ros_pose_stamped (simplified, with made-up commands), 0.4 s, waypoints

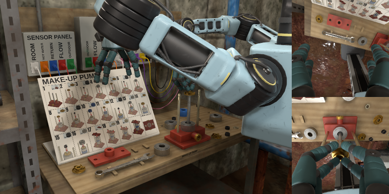R 395 -61 224, -15 3 -99, -25 -97 0, 4, tips 18 -11 129, 19 9 128, -19 9 129, -19 -9 129. L 454 233 307, 0 0 -100, 0 -100 0, 112, tips 19 66 131, 19 -66 131, -19 -66 131, -19 66 131. Base. Camera -110 757 464, 63 -73 -28, -76 -65 0
right_pose: {position: {x: 0.3952, y: -0.0610, z: 0.2238}, orientation: {x: -0.989, y: 0.124, z: 0.074, w: 0.008}}
right_gripper: {position: 0.0036}
right_thumb: {thumb_x: 0.0185, thumb_y: -0.0107, thumb_z: 0.1293}
right_index: {index_x: 0.0186, index_y: 0.0091, index_z: 0.1284}
right_middle: {middle_x: -0.0186, middle_y: 0.0090, middle_z: 0.1287}
right_ring: {ring_x: -0.0186, ring_y: -0.0089, ring_z: 0.1289}
left_pose: {position: {x: 0.4543, y: 0.2330, z: 0.3073}, orientation: {x: 1.000, y: 0.000, z: -0.001, w: 0.000}}
left_gripper: {position: 0.1117}
left_thumb: {thumb_x: 0.0186, thumb_y: 0.0661, thumb_z: 0.1310}
left_index: {index_x: 0.0186, index_y: -0.0661, index_z: 0.1310}
left_middle: {middle_x: -0.0186, middle_y: -0.0661, middle_z: 0.1310}
left_ring: {ring_x: -0.0186, ring_y: 0.0661, ring_z: 0.1310}
base: {forward: 0.0000, left: 0.0000, turn_left: 0.000}

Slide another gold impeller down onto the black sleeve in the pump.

right_pose: {position: {x: 0.3947, y: -0.0604, z: 0.2175}, orientation: {x: -0.983, y: 0.123, z: 0.137, w: 0.014}}
right_gripper: {position: 0.0147}
right_thumb: {thumb_x: 0.0185, thumb_y: -0.0154, thumb_z: 0.1309}
right_index: {index_x: 0.0186, index_y: 0.0157, index_z: 0.1313}
right_middle: {middle_x: -0.0186, middle_y: 0.0151, middle_z: 0.1314}
right_ring: {ring_x: -0.0186, ring_y: -0.0157, ring_z: 0.1316}
left_pose: {position: {x: 0.4540, y: 0.2331, z: 0.3074}, orientation: {x: 1.000, y: 0.000, z: -0.001, w: 0.000}}
base: {forward: -0.0001, left: 0.0000, turn_left: 0.000}
